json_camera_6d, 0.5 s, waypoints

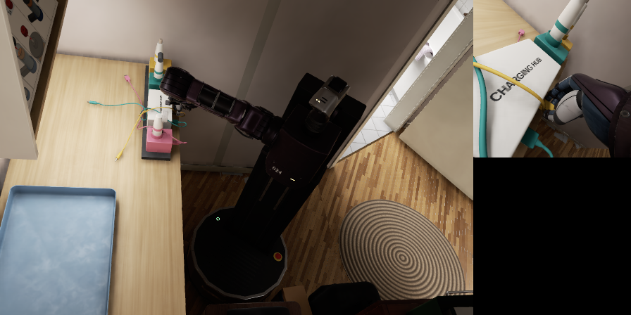R -247 -193 1679, -31 59 74, -12 -80 59, 12, tips 10 26 104, 20 50 105, 4 51 106, -8 36 47, -18 36 43. Base. Camera 1290, 24 -59 -77
{"arm": {"position": [-0.247, -0.193, 1.679], "rotation": [-0.943, -0.096, -0.320, -0.118, -0.800, 0.588], "gripper": 0.012, "thumb": [0.010, 0.026, 0.104], "index": [0.020, 0.050, 0.105], "middle": [0.004, 0.051, 0.106], "ring": [-0.008, 0.036, 0.047], "little": [-0.018, 0.036, 0.043]}, "base": [0.000, 0.000, 0.000]}

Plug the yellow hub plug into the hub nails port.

{"arm": {"position": [-0.251, -0.192, 1.678], "rotation": [-0.942, -0.096, -0.323, -0.120, -0.800, 0.588], "gripper": 0.001, "thumb": [0.015, 0.051, 0.094], "index": [0.018, 0.037, 0.100], "middle": [0.004, 0.037, 0.099], "ring": [-0.008, 0.036, 0.047], "little": [-0.018, 0.036, 0.043]}, "base": [0.000, 0.000, 0.000]}
